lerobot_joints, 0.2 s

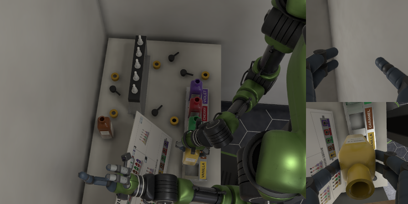R joints -69 -11 126 -34 -94 -127, 249 58 244, -2 -1 -100, -99 -12 2, 48, tips 0 -32 145, 12 34 147, -12 33 147. L joints 15 -18 142 -1 -12 1, 462 324 691, 45 12 88, 85 23 -47, 63, tips 0 41 146, 12 -40 147, -12 -40 146. Torso joints 793. Base. Camera 263 470 1548, 13 -39 -91, -96 -29 -1
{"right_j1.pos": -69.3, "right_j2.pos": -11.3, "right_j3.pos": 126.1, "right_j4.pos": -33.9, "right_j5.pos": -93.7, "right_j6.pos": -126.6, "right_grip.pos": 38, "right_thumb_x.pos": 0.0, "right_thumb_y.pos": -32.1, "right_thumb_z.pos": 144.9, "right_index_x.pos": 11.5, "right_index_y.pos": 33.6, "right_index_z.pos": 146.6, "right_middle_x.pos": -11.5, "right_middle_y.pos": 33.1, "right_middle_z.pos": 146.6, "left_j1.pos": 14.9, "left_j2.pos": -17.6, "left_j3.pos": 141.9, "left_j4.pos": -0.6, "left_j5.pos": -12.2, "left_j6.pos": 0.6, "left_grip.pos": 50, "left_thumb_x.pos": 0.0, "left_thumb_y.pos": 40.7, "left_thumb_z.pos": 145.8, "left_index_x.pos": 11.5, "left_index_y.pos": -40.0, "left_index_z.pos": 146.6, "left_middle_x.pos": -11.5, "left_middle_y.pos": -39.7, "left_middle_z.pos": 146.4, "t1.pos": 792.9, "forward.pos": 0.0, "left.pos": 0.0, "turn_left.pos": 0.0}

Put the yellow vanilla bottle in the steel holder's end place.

{"right_j1.pos": -72.8, "right_j2.pos": -11.9, "right_j3.pos": 119.1, "right_j4.pos": -32.9, "right_j5.pos": -86.9, "right_j6.pos": -122.9, "right_grip.pos": 27, "right_thumb_x.pos": 0.0, "right_thumb_y.pos": -5.3, "right_thumb_z.pos": 135.5, "right_index_x.pos": 11.5, "right_index_y.pos": 11.3, "right_index_z.pos": 140.7, "right_middle_x.pos": -11.5, "right_middle_y.pos": 10.2, "right_middle_z.pos": 140.7, "left_j1.pos": 14.9, "left_j2.pos": -17.7, "left_j3.pos": 141.9, "left_j4.pos": -0.7, "left_j5.pos": -12.2, "left_j6.pos": 0.6, "left_grip.pos": 50, "left_thumb_x.pos": 0.0, "left_thumb_y.pos": 40.7, "left_thumb_z.pos": 145.8, "left_index_x.pos": 11.5, "left_index_y.pos": -39.7, "left_index_z.pos": 146.6, "left_middle_x.pos": -11.5, "left_middle_y.pos": -39.4, "left_middle_z.pos": 146.4, "t1.pos": 793.1, "forward.pos": 0.0, "left.pos": 0.0, "turn_left.pos": 0.0}
